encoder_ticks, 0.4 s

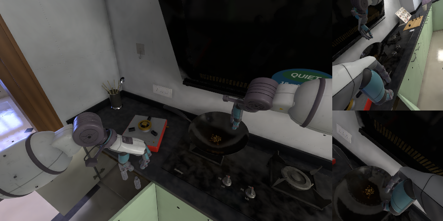R joints 103 60 -99 116 -128 75 -99, 679 -282 1095, 0 0 -100, 95 -30 0, 25, tips 21 35 153, 30 80 154, 6 80 155. L joints 37 56 -33 132 72 -72 -10, 468 151 1023, 0 0 -100, -41 91 0, 24, tips 22 -36 153, 30 -80 155, 6 -81 154. Torso joints 552. Base. Head 4 36. Camera 138 8 1547, 81 6 -59, 7 -100 0
3224,2735,920,3369,587,2898,918,25,21,35,153,30,80,154,6,80,155,2472,2681,1669,3549,2865,1231,1933,24,22,-36,153,30,-80,155,6,-81,154,552,0,0,2048,2094,2459

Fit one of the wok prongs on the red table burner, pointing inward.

3224,2736,920,3369,587,2897,918,25,21,35,153,30,80,154,6,79,155,2473,2680,1668,3550,2864,1230,1934,24,22,-36,153,30,-80,154,6,-81,154,552,-1,-44,1985,2095,2459
